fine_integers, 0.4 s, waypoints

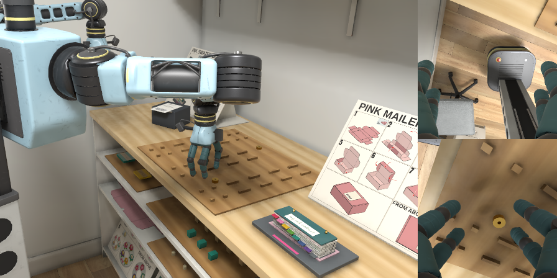R 406 -255 53, 0 -4 -100, 98 20 0, 57, tips 19 -37 131, 19 36 131, -19 36 131, -19 -36 131. L 416 223 237, 0 0 -100, 0 -100 0, 112, tips 19 66 131, 19 -66 131, -19 -66 131, -19 66 131. Base. Camera -401 -877 538, 74 56 -36, 62 -79 4
40569,-25484,5269,19716,24129,-405,5685,1860,-3671,13124,1857,3634,13093,-1857,3602,13115,-1857,-3598,13095,41564,22283,23696,31414,10,-32,11170,1857,6610,13104,1857,-6607,13105,-1857,-6607,13105,-1857,6614,13101,0,0,0

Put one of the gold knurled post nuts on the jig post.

42044,-26347,5252,12545,28498,-301,5732,1860,-3659,13127,1857,3670,13095,-1857,3672,13119,-1857,-3549,13099,41575,22291,23685,31410,9,-36,11170,1857,6610,13104,1857,-6607,13105,-1857,-6607,13105,-1857,6614,13101,4,15,2
